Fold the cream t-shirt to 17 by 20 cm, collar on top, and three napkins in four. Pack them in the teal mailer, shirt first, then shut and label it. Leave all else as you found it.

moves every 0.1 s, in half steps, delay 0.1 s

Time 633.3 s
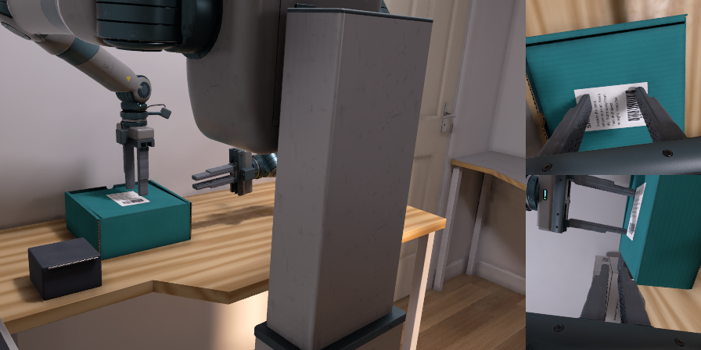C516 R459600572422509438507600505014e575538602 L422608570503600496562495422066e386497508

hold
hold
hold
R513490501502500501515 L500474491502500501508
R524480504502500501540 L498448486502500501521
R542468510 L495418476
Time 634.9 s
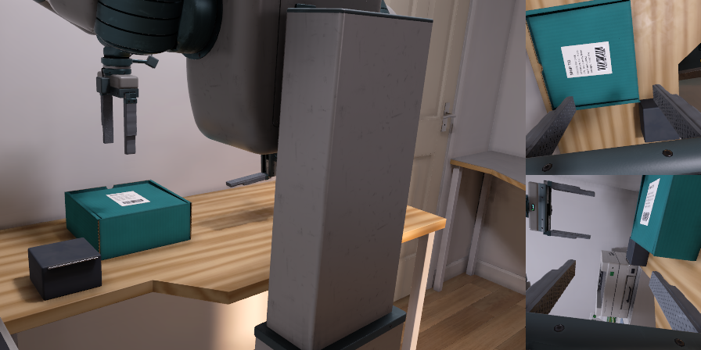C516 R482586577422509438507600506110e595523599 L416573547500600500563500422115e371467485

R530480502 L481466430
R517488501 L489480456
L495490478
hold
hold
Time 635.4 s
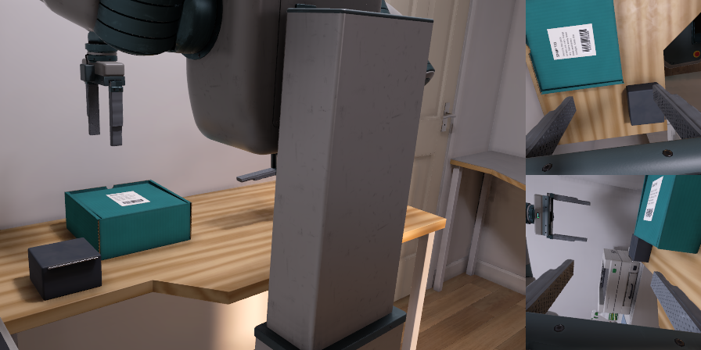C516 R487583578422509438507600506115e600520597 L412566534500600500562500422115e366462473

hold
hold
hold
hold
hold
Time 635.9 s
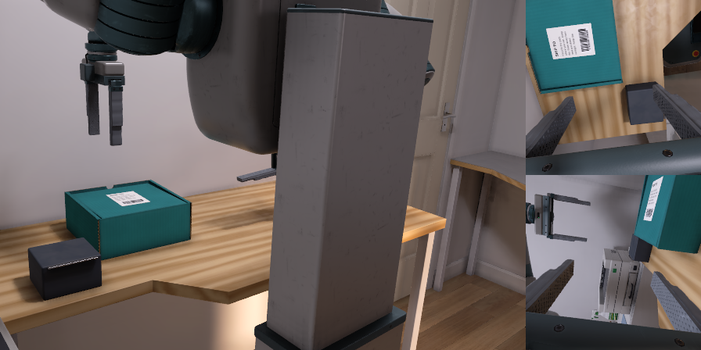C516 R488583578422509438507600506115e600520597 L412566534500600500562500422115e366462473

hold
hold
hold
hold
hold
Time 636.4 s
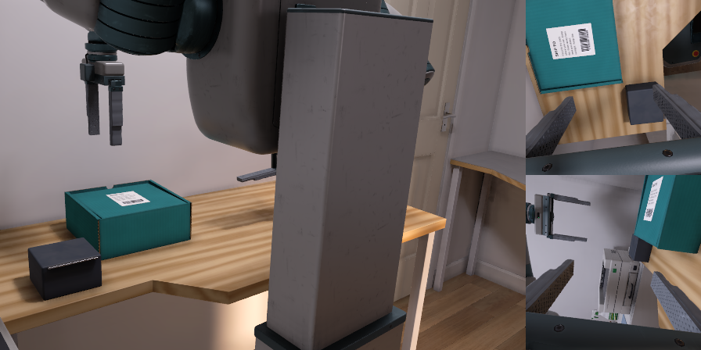C516 R488583578422509438507600506115e600520597 L412566534500600500562499422115e366462473

done
